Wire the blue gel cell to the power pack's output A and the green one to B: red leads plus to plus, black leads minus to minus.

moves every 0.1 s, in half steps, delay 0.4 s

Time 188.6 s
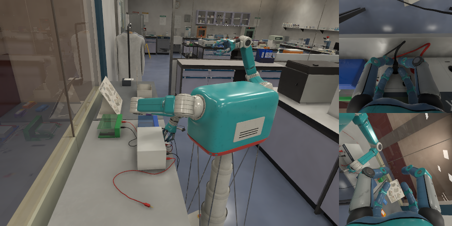C524 R575541592409521464459469586039t500473623i526500623m500526623r474500623e656594623 L503690558468595495577523440026t500520622i518500622m500480622r480500622e463615523

L504434500499500503500
L499416503e493448509
L494402507e489436505
L482396520500496500500e489434500
L470398532500494500500e490420497
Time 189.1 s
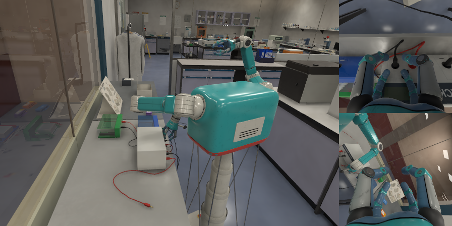C524 R575541592409521464459469586039t500473623i526500623m500526623r474500623e656594623 L505683559468595495577523440040t500527623i527500623m500473623r473500623e464613525

Re500500500 L456402541500492500500e493414494
L448408547500490500500e494432490
L439418551500488500500e495452489
L430428550500486500500e499462492
L419438546500482500500
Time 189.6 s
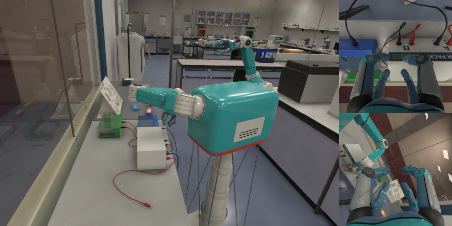C524 R575541592409521464459469586039t500473623i526500623m500526623r474500623e656594623 L502658563467594494578523442040t500527623i527500623m500473623r473500623e461595525

L412448538500478500500
L412468501500470500500
L424490462501464502500
L459516426501466502500
L500536405500472500500
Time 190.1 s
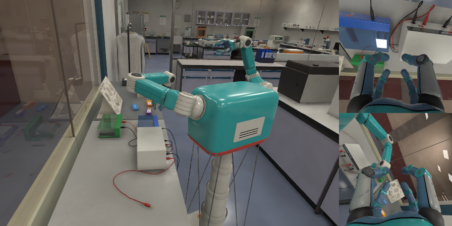C524 R575541592409521464459469586039t500473623i526500623m500526623r474500623e656594623 L483637576469595490585523452040t500527623i527500623m500473623r473500623e459581522

L525548401500480500500e471514438
L535558410500484500500e478518451
L536562425500488500500e487522468
L532562442500490500500
L525552460500494500500
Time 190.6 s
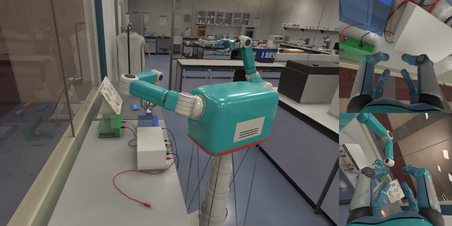C524 R575541592409521464459469586039t500473623i526500623m500526623r474500623e656594623 L469637564473595481595523479040t500527623i527500623m500473623r473500623e452582509

L517538474500496500500
L510520487
L504506494
hold
hold
